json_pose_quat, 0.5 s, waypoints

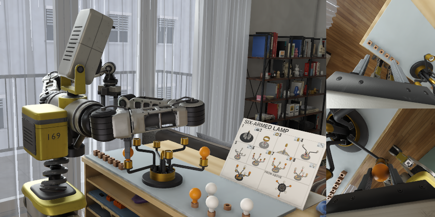R 244 -61 169, 3 0 -100, -63 -78 -2, 44. L 391 349 268, 0 1 -100, 43 -90 0, 60. Base. Camera -500 -1215 613, 61 77 -18, 79 -62 3
{"right": {"position": [0.244, -0.061, 0.169], "rotation": [0.007, -0.943, 0.334, -0.012], "gripper": 0.044}, "left": {"position": [0.391, 0.349, 0.268], "rotation": [0.002, -0.975, -0.221, -0.001], "gripper": 0.060}, "base": [0.000, 0.000, 0.000]}

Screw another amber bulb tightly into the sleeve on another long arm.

{"right": {"rotation": [0.008, -0.888, 0.460, -0.012], "gripper": 0.055}}
